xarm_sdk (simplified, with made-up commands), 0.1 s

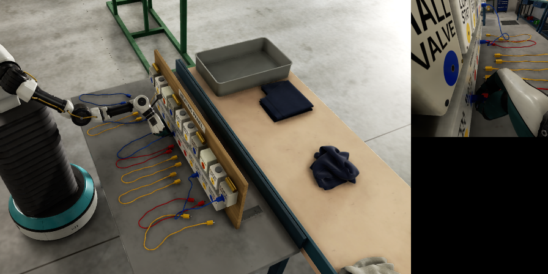R 551 -645 71, 54 -31 -78, -50 -87 0, 0, tips 9 38 122, 16 62 126, 7 45 62, -10 43 56, -22 42 51. Base. Camera -289 -1763 1506, 48 49 -72, 74 -67 4
arm.set_servo_cartesian([550.5, -645.3, 70.5, 179.9, -38.7, -29.8])
arm.set_gripper_position(3)
arm.move_thumb(9.0, 38.2, 122.3)
arm.move_index(15.7, 62.3, 125.8)
arm.move_middle(6.6, 44.7, 62.5)
arm.move_ring(-10.3, 42.9, 55.6)
arm.move_little(-22.0, 42.1, 50.9)
base.move(0.0, 0.0, 0.0)

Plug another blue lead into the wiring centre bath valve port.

arm.set_servo_cartesian([550.6, -648.6, 68.9, 179.9, -39.0, -28.0])
arm.set_gripper_position(42)
arm.move_thumb(8.9, 34.1, 122.3)
arm.move_index(14.7, 65.9, 125.8)
arm.move_middle(6.6, 44.8, 62.5)
arm.move_ring(-10.7, 42.4, 55.9)
arm.move_little(-21.4, 41.6, 51.2)
base.move(0.1, 0.0, 0.0)
